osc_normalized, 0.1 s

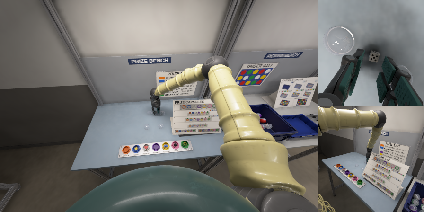R 824 -101 40, 0 0 -100, 14 -99 0, 33. Base. Camera 130 -14 827, 69 -12 -71, -17 -99 0

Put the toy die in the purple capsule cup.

[-0.003, 0.000, -0.012, 0.000, 0.000, 0.000, 0.40, 0.000, 0.000, 0.000]
